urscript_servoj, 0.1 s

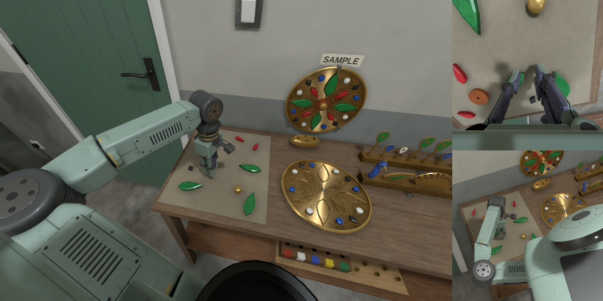R joints -95 100 82 118 78 92 72, 573 244 832, 0 0 -100, -100 9 0, 27. Torso joints 572. Base. Camera 231 34 1305, 65 29 -70, 41 -91 0
servoj([-1.6607, 1.7402, 1.4341, 2.0542, 1.3572, 1.6081, 1.2497])
rq_move(197)
set_torso([0.572])
set_base([0.000, 0.000, 0.0000])

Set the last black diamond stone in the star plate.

servoj([-1.6980, 1.7409, 1.4547, 1.9645, 1.3753, 1.6138, 1.2481])
set_base([0.000, 0.000, -0.0001])
